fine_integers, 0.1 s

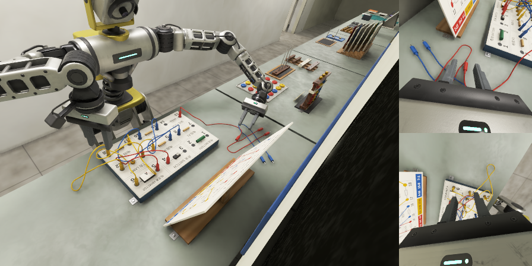R 346 -259 1045, 0 -1 -100, -87 -50 0, 38. L 489 327 871, 15 -82 -55, -99 -16 -3, 39. Base. Camera 779 -411 1470, -44 60 -67, 74 66 11
34580,-25932,104462,27119,-15753,38,3774,48909,32687,87064,17769,-15307,9811,3871,0,0,0

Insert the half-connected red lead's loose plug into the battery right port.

34604,-25916,104539,27123,-15753,45,3774,48390,32616,85821,17744,-15417,9327,3871,4,7,4
